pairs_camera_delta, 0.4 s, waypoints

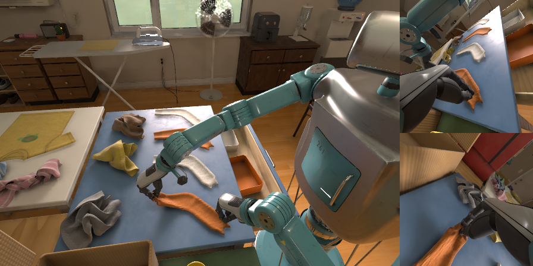R -158 212 716, 3 77 63, -99 12 -10, 0, tips 14 39 125, 22 48 125, 5 50 125. L 88 263 654, -6 75 66, 73 48 -48, 0, tips 13 -46 124, 22 -49 125, 4 -47 125. Base. Camera 785, 1 -78 -63

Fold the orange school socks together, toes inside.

R: position x=+0 y=-8 z=-7 rotation rx=+0.1 ry=+0.0 rz=+0.0 thumb thumb_x=+6 thumb_y=+41 thumb_z=-23 index index_x=-4 index_y=-25 index_z=-14 middle middle_x=+0 middle_y=-13 middle_z=-7 | L: position x=+0 y=-8 z=-6 rotation rx=+0.1 ry=+0.1 rz=+0.0 thumb thumb_x=+3 thumb_y=-7 thumb_z=-4 index index_x=-1 index_y=+5 index_z=-2 middle middle_x=+0 middle_y=+0 middle_z=-1
